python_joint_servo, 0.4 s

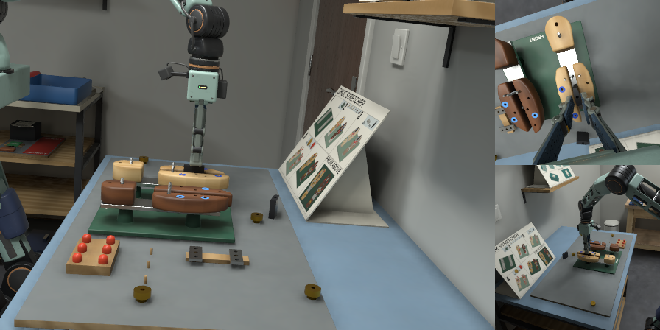R joints -6 53 -41 87 39 55 132, 552 -203 928, 0 0 -100, 0 100 0, 20. Torso joints 413. Base. Camera 541 -1418 1229, 10 96 -25, 99 -7 10
arm.servo_j([-0.097, 0.920, -0.719, 1.524, 0.687, 0.963, 2.308])
arm.gripper.move(0.020)
torso.move(0.413)
base.move(0.000, 0.000, 0.000)

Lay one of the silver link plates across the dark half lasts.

arm.servo_j([-0.109, 0.887, -0.740, 1.517, 0.664, 1.003, 2.324])
